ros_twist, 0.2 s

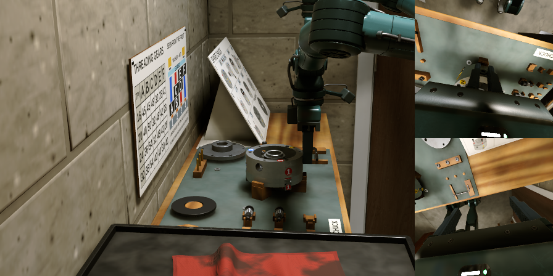R 378 -341 244, -1 0 -100, -1 -100 0, 110. L 390 -1 93, 0 1 -100, -2 100 1, 17. Base. Camera 406 1196 505, 16 -94 -30, -99 -16 -3

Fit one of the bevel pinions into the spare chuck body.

right_twist: {linear: {x: 0.000, y: 0.000, z: 0.000}, angular: {x: 0.00, y: 0.00, z: 0.00}}
right_gripper: {position: 0.110}
left_twist: {linear: {x: 0.000, y: 0.000, z: 0.000}, angular: {x: 0.00, y: 0.00, z: 0.00}}
left_gripper: {position: 0.032}
cmd_vel: {linear: {x: 0.000, y: 0.000}, angular: {z: 0.00}}
